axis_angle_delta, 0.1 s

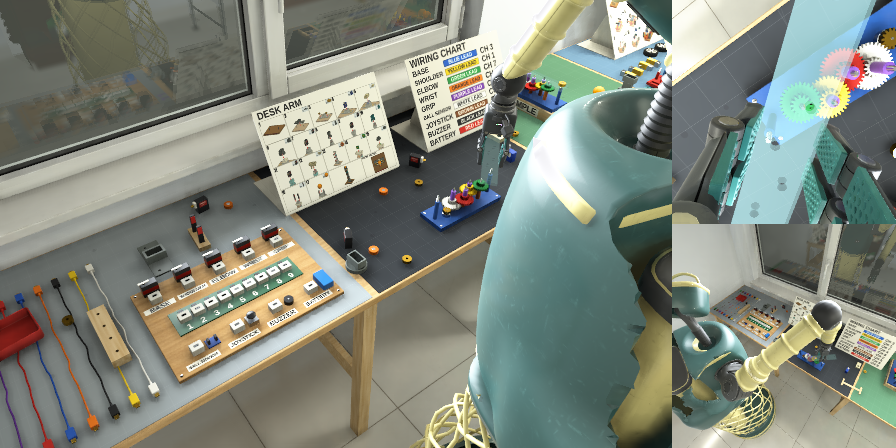R 686 -260 150, 0 0 -100, 55 84 0, 43. Base. Camera -362 565 1017, 71 -25 -66, -33 -94 0

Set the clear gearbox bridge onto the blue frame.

position: -0.5 2.4 -0.1; rotation: 0.00 0.00 -1.00 10.6; gripper: 3.3
base: 0.0 0.0 0.0
